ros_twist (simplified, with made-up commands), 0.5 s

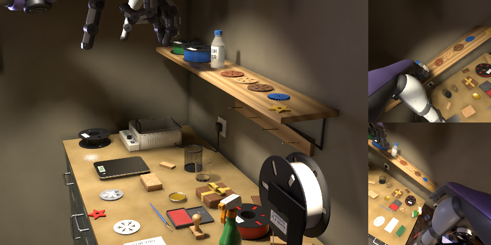R 657 -366 683, 0 0 -100, 100 0 0, 168, tips 26 -19 216, 41 182 218, 11 183 219, -18 69 127, -37 65 129. L 876 172 609, 0 0 -100, -100 0 0, 168, tips 26 18 216, 37 -182 218, 7 -183 219, -22 -184 213, -49 -181 180. Camera 377 -1530 873, 33 89 -33, 94 -35 0

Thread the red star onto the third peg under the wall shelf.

right_twist: {linear: {x: -0.009, y: -0.014, z: -0.003}, angular: {x: 0.03, y: -0.01, z: 0.00}}
right_gripper: {position: 0.151}
right_thumb: {thumb_x: 0.000, thumb_y: 0.027, thumb_z: 0.004}
right_index: {index_x: 0.000, index_y: -0.029, index_z: 0.002}
right_middle: {middle_x: 0.001, middle_y: -0.024, middle_z: 0.000}
right_ring: {ring_x: 0.000, ring_y: 0.004, ring_z: -0.015}
right_little: {little_x: -0.001, little_y: 0.003, little_z: -0.016}
left_twist: {linear: {x: -0.002, y: 0.003, z: -0.001}, angular: {x: 0.00, y: 0.00, z: 0.00}}
left_gripper: {position: 0.168}
left_thumb: {thumb_x: 0.000, thumb_y: 0.000, thumb_z: 0.000}
left_index: {index_x: 0.000, index_y: 0.000, index_z: 0.000}
left_middle: {middle_x: 0.000, middle_y: 0.000, middle_z: 0.000}
left_ring: {ring_x: 0.000, ring_y: 0.000, ring_z: 0.000}
left_little: {little_x: 0.000, little_y: 0.000, little_z: 0.000}
